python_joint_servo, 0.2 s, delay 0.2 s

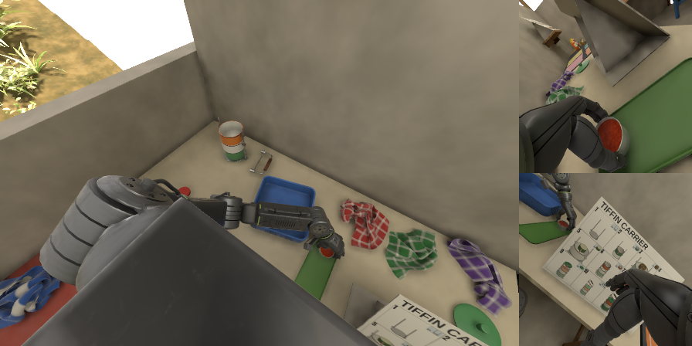R joints 28 117 -133 133 -87 -46 149, 60 -401 987, 0 0 -100, 100 0 0, 81, tips 13 -10 103, 18 89 104, 3 90 105, -11 90 102, -24 88 86. L joints 25 10 -66 78 47 -49 -34, 373 -97 827, 0 0 -100, -12 99 0, 48, tips 13 -4 105, 20 -64 105, 5 -65 105, -8 -34 51, -18 -33 46. Torso joints 886. Base. Head 35 55. Camera 110 39 1546, 47 33 -82, 57 -82 0
right.servo_j([0.480, 2.042, -2.327, 2.322, -1.524, -0.809, 2.608])
right.gripper.move(0.081)
right.move_thumb(0.013, -0.010, 0.103)
right.move_index(0.018, 0.089, 0.104)
right.move_middle(0.003, 0.090, 0.105)
right.move_ring(-0.011, 0.090, 0.102)
right.move_little(-0.024, 0.088, 0.086)
left.servo_j([0.444, 0.170, -1.144, 1.356, 0.824, -0.851, -0.590])
left.gripper.move(0.048)
left.move_thumb(0.013, -0.004, 0.105)
left.move_index(0.020, -0.064, 0.105)
left.move_middle(0.005, -0.065, 0.105)
left.move_ring(-0.008, -0.034, 0.051)
left.move_little(-0.018, -0.033, 0.046)
torso.move(0.886)
base.move(0.000, 0.000, 0.000)
head.move(0.610, 0.960)

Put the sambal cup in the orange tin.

left.servo_j([0.448, 0.184, -1.139, 1.407, 0.812, -0.884, -0.558])
left.gripper.move(0.033)
left.move_thumb(0.013, -0.009, 0.105)
left.move_index(0.020, -0.062, 0.105)
left.move_middle(0.005, -0.063, 0.104)
left.move_ring(-0.008, -0.035, 0.051)
